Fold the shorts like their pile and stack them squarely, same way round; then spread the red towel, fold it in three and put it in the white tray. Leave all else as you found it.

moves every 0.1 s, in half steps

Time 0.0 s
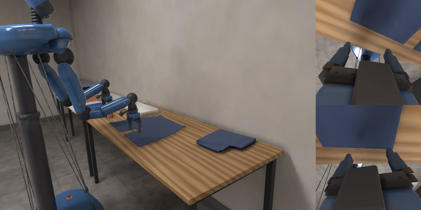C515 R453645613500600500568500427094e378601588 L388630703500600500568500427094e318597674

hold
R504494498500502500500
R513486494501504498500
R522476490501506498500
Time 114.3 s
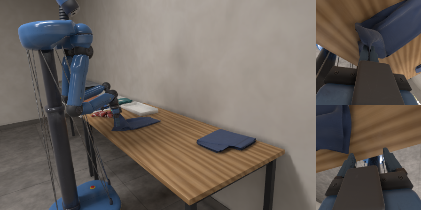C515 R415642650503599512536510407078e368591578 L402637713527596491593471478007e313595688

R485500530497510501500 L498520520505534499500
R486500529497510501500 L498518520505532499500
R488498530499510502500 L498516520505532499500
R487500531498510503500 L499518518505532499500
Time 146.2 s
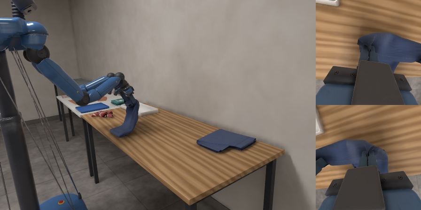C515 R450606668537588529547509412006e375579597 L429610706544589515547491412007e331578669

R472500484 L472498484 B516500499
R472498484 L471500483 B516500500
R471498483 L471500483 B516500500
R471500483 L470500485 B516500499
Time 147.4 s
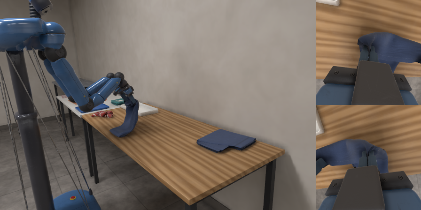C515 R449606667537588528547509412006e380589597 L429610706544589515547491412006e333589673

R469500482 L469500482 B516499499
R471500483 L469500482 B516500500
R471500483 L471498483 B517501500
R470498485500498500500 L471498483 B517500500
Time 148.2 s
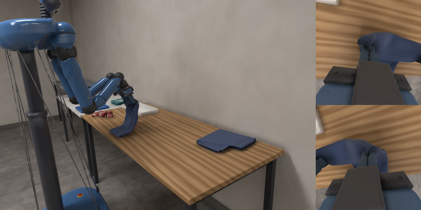C515 R449606667537588529547509412006e384593596 L428610706544589514547491412006e334594676

R472498484 L472500484 B515500500
R473500487 L475500488 B514500499
R477500487 L475500488 B514500499
R476500486 L476498486 B513500500
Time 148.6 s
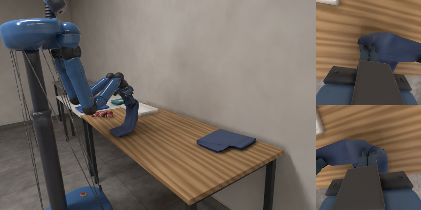C515 R449606667537588528547509412006e385595595 L428610706544589514547491412006e334595677

R476498486 L476500486 B513500500
R477498487 L477498487 B512500499
R479498488 L477498487 B512500499
R479500488 L481500489 B511500500
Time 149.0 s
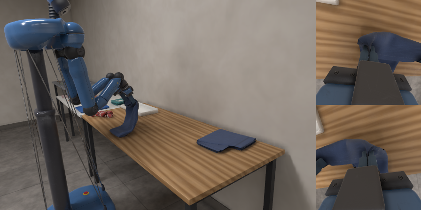C515 R449606667537588528547509412006e387595595 L428610706544589514547491412006e334596678

R481500489 L481500489500498500500 B510500500
R483498490 L483498490 B509500500
R483498490 L483498490 B509500499
R484498491 L484500491 B509500499
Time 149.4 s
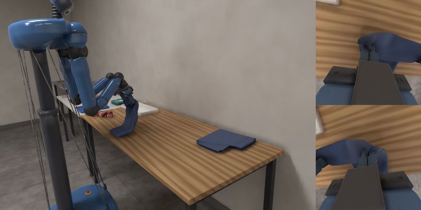C515 R448606667537588528547509412006e388596594 L428610705544589515547491412006e334596679

R486500492 L486500492 B508500500
R488500493 L488498493 B507500500
R488498493 L488498493 B506500500
R490498494 L490500494 B506500500
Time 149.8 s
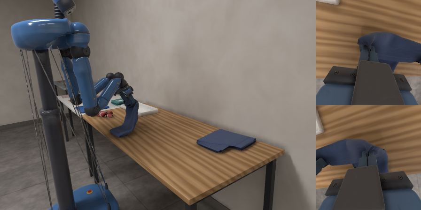C515 R449606667537588528547509412006e389596593 L428611706544589515547491412006e334596680

R491498495 L490500494 B505500500
R493498496 L491498495 B504500500
R493500496 L495498497 B503500500
R495500497 L494500499
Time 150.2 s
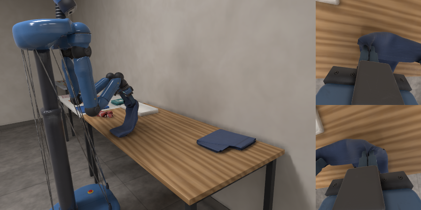C515 R449606667537589528547509412006e390596593 L428611706544589515547491412006e334596681

R497498498 B502500500
R497498498 L498498499
hold
hold
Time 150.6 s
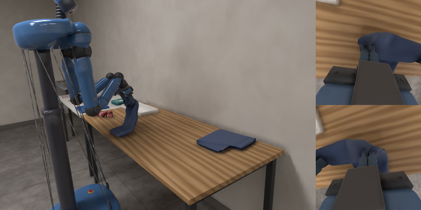C515 R448606667537589528547509412006e390596593 L428611706544589515547491412007e334596681

hold
hold
hold
R507500504 L507500504
R517500510499500502500 L517500510499500502500
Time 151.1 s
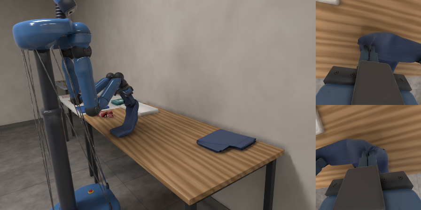C515 R449606667537588528547509412006e390596594 L428611706544589515547491412007e334596681

R528500516497500505500 L528500516497500505500
R536500521497500505500 L536500521497502505500
R543500522497498505500 L540502523497502505500
R543500522496498507500 L540502523498500508500
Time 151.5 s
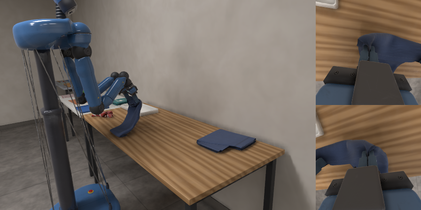C515 R455606671534590527547509412006e397595601 L435611710541590512547491412007e344595684

R541502521496500507500 L540502523498500508500
R538504522497500505500 L540502523497502505500
R541506521497500505500 L540506523497502505500
R541508521497500505500 L541508521497500505500
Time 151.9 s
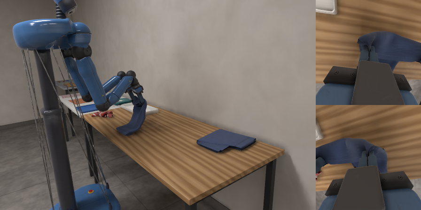C515 R466608676528593524547508412006e405592609 L445612715536593509547491412006e356593688

R538510522497500505500 L539510520497500505500
R535510520499500506500 L537510519497500505500
R529508514 L528508516
R520506509499498502500 L517506510501500503500
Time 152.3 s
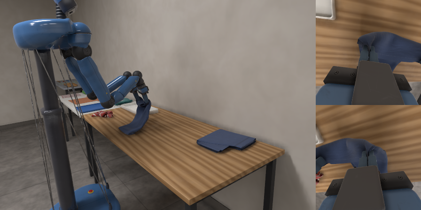C515 R474610681524594522547509412006e411589614 L453615720532594507547491412006e364589692

L507502504
R500498500
hold
L498500499
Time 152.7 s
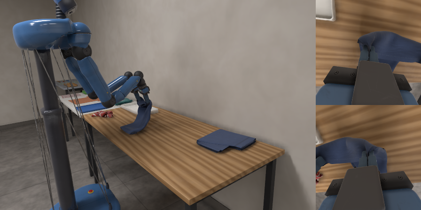C515 R475611681523595522547509412006e412589615 L454615720531595508547492412006e366589692

hold
hold
hold
hold
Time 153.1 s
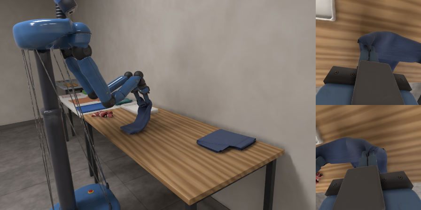C515 R475611681523595522547509412006e412589615 L454615720531595508547492412006e365589692

R500498500
hold
hold
hold
hold
L500498500
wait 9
R505508503499500502500 L507506504499500502500
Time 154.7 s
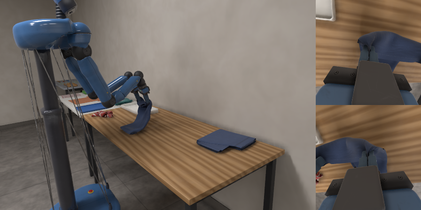C515 R475611682523595522547509412006e412589615 L454615720531595508547492412006e366589692

R515518506 L514516508
R526526510498500503500 L524524514498502503500
R533534514496500507500 L531532518496502507500
R537540516496500507500 L535536520496500507500
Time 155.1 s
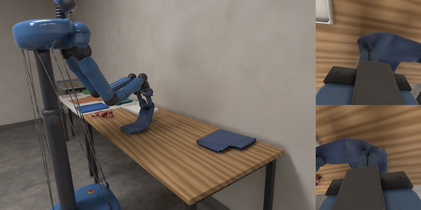C515 R480617684520596520547509412006e416587618 L459621723528596505547491412006e370586694

R537544516496500507500 L534538522496500507500
R535544515497500505500 L534538522497500505500
R535542515497500505500 L532538521497500505500
R533544514497498505500 L531538518497502505500
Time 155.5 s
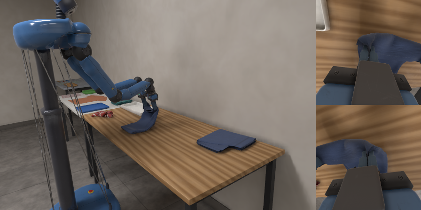C515 R489628688514598517547508412006e423582623 L468631728522598502547491412006e379581698

R533544514497498505500 L533540519497502505500
R532544516499500506500 L530540520499500506500
R530540515499500506500 L528536519499500506500
R522532510498500503500 L523530513498500503500
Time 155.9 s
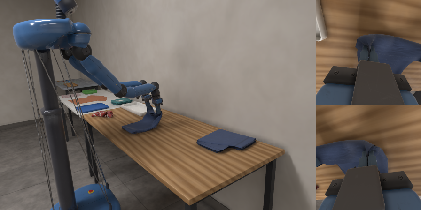C515 R496638691509598515547509412006e431575628 L475640733517598500547491412006e389571703

R515522506499500502500 L514520508498500503500
R505510503499500502500
L500498500
R498498499
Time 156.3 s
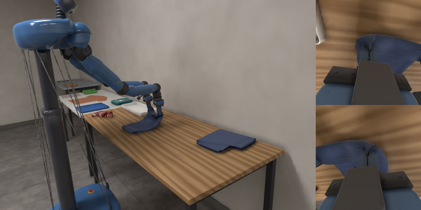C515 R498640692508599514547509412006e434571631 L476642733516599499547491412006e394567705

hold
hold
hold
hold
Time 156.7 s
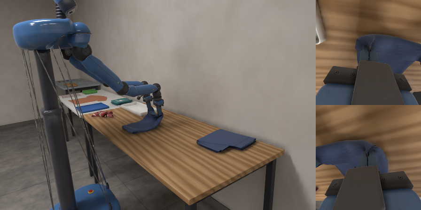C515 R498640692508599514547509412006e434571631 L476642733516599499547491412006e394567705

hold
R500498500500500500540 L497500501500500500540
R500498500500500500540 L497500501500500500540
R500498500500500500540 L500500500500500500540
R498500499500500500540 L500498500500500500540
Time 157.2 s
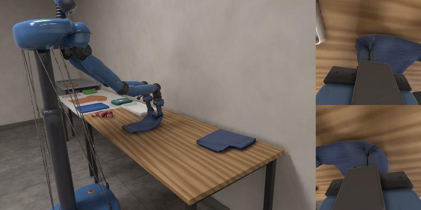C515 R498640692508599514547509412006e434571631 L476642733516599499547491412006e394567705

R500500500500500500540 L500498500501500498540
R500500500500500500535 L500498500501500498540
hold
R498498499
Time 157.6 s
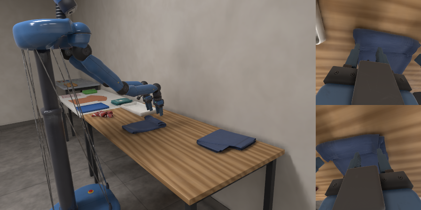C515 R498640692508599514547509412046e434571631 L476642733517599499547491412046e393567705

hold
hold
hold
hold
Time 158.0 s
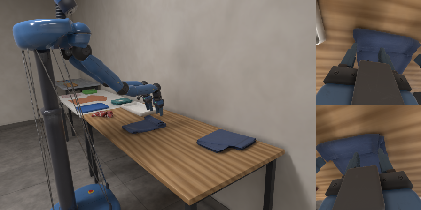C515 R498640692508599514547509412059e434571631 L476642733517599499547491412060e393567705

hold
hold
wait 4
R498492499 L498492499
R496480495 L494478499
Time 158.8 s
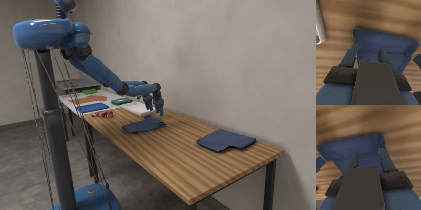C515 R498640692508599514547509412060e434571631 L476641733517599499547491412060e393568705

R491468488 L489464498
R485460482501500498500 L483456497
R480458479 L474456492
R472464477 L468458488
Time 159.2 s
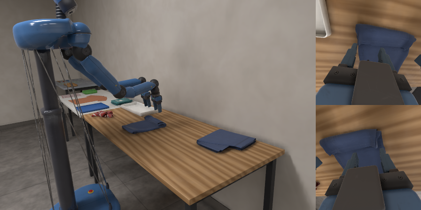C515 R494631688509598515547509412060e430576627 L471631732517599499547491412060e388573703

R465468473501500498500 L461464484501500498500
R458472469 L455470479
R453476466499500497500 L447476472501500498500
R448480466 L440480468501500498500
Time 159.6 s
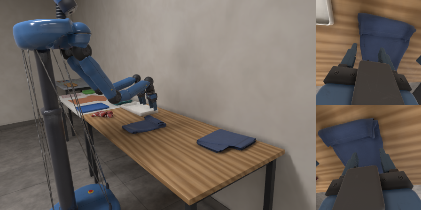C515 R486625682511598515547509412060e422584620 L462625728519598500547491412060e378581699

R449488468501500498500 L444486470501500498500
R458494473 L455494474
R473498482 L471498483
L490500494
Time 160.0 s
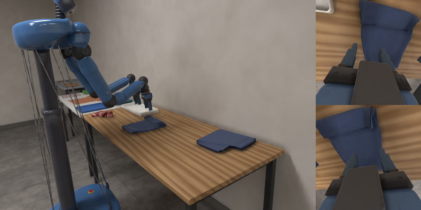C515 R476623676512598516547509412060e414589614 L451623722520598501547491412060e368587695

hold
hold
R500500500
hold
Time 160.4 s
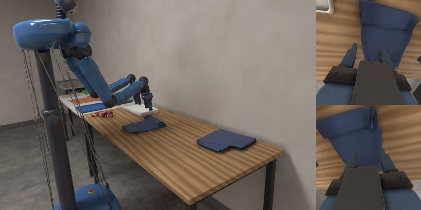C515 R477623676511598516547509412060e414589614 L452623722519598501547491412060e368587695

hold
R498500499
R498500499
hold
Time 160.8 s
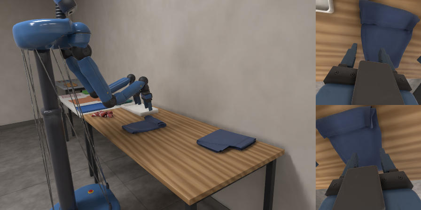C515 R476623676511598516547509412060e414589614 L452623722519598501547491412060e368587695

hold
hold
R500500500500506500475 L500502500500504500475
R503502499500510500500 L501504498502510501500
